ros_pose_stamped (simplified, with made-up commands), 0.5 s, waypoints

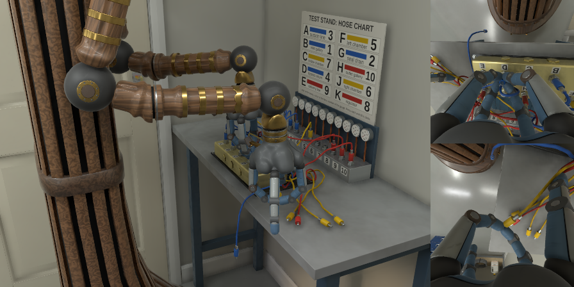R 330 -333 900, 6 -4 -100, 82 -57 7, 0, tips 0 -8 162, 129 0 171, 0 9 162, -115 0 177. L 384 -64 933, -1 -16 -99, -70 70 -11, 8, tips 0 14 177, 12 1 178, 0 -13 178, -15 0 178. Camera -202 -1204 1485, 35 86 -38, 92 -39 -3
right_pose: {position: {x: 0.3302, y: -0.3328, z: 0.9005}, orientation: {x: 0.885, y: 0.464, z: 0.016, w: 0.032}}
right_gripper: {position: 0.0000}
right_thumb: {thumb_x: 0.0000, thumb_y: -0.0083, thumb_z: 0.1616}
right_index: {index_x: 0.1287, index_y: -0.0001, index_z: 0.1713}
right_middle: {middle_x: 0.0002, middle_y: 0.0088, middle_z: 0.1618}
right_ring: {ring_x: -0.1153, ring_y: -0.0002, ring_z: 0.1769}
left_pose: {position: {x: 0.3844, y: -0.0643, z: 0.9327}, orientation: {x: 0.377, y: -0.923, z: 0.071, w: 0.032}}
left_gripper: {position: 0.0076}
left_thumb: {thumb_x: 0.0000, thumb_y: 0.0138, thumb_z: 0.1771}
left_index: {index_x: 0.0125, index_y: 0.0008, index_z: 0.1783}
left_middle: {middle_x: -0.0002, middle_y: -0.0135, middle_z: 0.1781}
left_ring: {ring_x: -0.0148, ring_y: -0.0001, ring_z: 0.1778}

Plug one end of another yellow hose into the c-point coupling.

right_pose: {position: {x: 0.3312, y: -0.3344, z: 0.9001}, orientation: {x: 0.885, y: 0.464, z: 0.016, w: 0.031}}
right_thumb: {thumb_x: 0.0000, thumb_y: 0.0080, thumb_z: 0.1464}
right_index: {index_x: 0.1296, index_y: -0.0002, index_z: 0.1703}
right_middle: {middle_x: 0.0001, middle_y: -0.0167, middle_z: 0.1370}
right_ring: {ring_x: -0.1163, ring_y: -0.0002, ring_z: 0.1767}
left_pose: {position: {x: 0.3833, y: -0.0636, z: 0.9271}, orientation: {x: 0.378, y: -0.923, z: 0.069, w: 0.033}}
left_gripper: {position: 0.0000}
left_thumb: {thumb_x: 0.0000, thumb_y: -0.0116, thumb_z: 0.1589}
left_index: {index_x: -0.0285, index_y: 0.0005, index_z: 0.1444}
left_middle: {middle_x: -0.0002, middle_y: 0.0273, middle_z: 0.1453}
left_ring: {ring_x: 0.0251, ring_y: -0.0003, ring_z: 0.1458}
